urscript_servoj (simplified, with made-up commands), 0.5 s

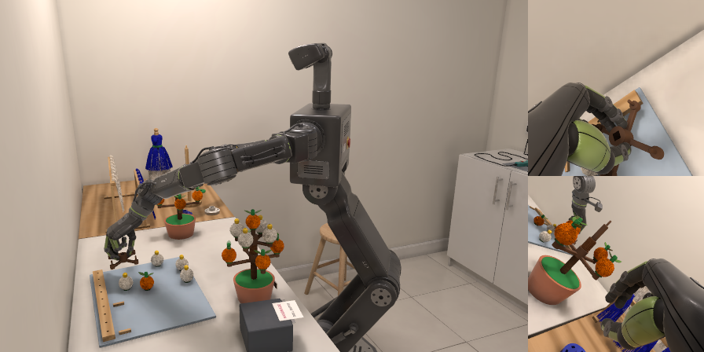R joints 52 40 -63 82 -48 36 98, 554 -57 142, 27 56 -78, 18 77 61, 20, tips 15 29 124, 24 64 126, 7 65 125, -10 40 66, -22 39 60. L joints 89 62 -113 83 51 -54 85, 552 473 81, 1 -1 -100, -75 -67 0, 18, tips 15 -29 124, 24 -61 125, 6 -64 125, -10 -40 59, -21 -40 53. Torso joints 452. Base. Camera -263 1544 721, 29 -91 -29, -95 -30 -1
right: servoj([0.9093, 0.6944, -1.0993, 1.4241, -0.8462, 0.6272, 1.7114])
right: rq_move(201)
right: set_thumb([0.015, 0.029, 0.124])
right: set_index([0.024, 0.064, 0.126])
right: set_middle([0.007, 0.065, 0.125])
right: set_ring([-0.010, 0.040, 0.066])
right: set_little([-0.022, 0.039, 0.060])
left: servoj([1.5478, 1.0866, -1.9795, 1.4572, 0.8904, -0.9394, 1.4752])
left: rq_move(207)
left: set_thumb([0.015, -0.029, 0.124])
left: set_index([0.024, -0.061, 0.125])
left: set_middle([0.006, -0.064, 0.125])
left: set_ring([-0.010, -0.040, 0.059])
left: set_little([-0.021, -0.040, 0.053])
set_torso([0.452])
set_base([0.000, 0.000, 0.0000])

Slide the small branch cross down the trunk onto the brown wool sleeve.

right: servoj([0.9245, 0.7026, -1.1053, 1.4380, -0.8505, 0.6234, 1.7331])
right: rq_move(202)
right: set_index([0.024, 0.063, 0.125])
right: set_ring([-0.010, 0.040, 0.065])
right: set_little([-0.021, 0.039, 0.060])
left: servoj([1.7411, 1.0289, -1.9607, 1.7218, 0.9492, -1.2411, 1.5654])
left: rq_move(247)
left: set_thumb([0.016, -0.044, 0.120])
left: set_index([0.022, -0.054, 0.123])
left: set_middle([0.005, -0.057, 0.122])
left: set_ring([-0.010, -0.041, 0.057])
left: set_little([-0.021, -0.041, 0.052])
set_torso([0.445])
